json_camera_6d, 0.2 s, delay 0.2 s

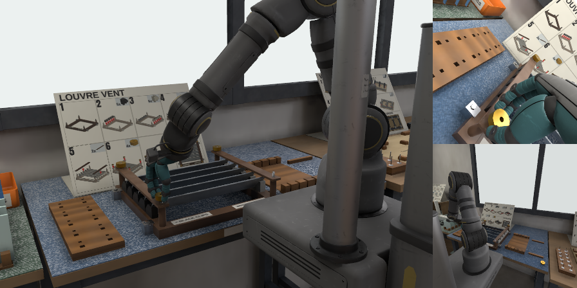R -119 108 857, 1 96 27, -59 -21 78, 21, tips 13 22 104, 20 55 105, 6 56 105. Base. Camera 421, -1 -96 -26
{"arm": {"position": [-0.119, 0.108, 0.857], "rotation": [-0.805, 0.168, -0.570, -0.594, -0.210, 0.777], "gripper": 0.021, "thumb": [0.013, 0.022, 0.104], "index": [0.020, 0.055, 0.105], "middle": [0.006, 0.056, 0.105]}, "base": [0.000, 0.000, 0.000]}

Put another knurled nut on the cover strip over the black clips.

{"arm": {"position": [-0.118, 0.110, 0.858], "rotation": [-0.951, 0.095, -0.293, -0.308, -0.253, 0.917], "gripper": 0.006, "thumb": [0.014, 0.027, 0.104], "index": [0.020, 0.053, 0.105], "middle": [0.006, 0.053, 0.104]}, "base": [0.000, 0.000, 0.000]}
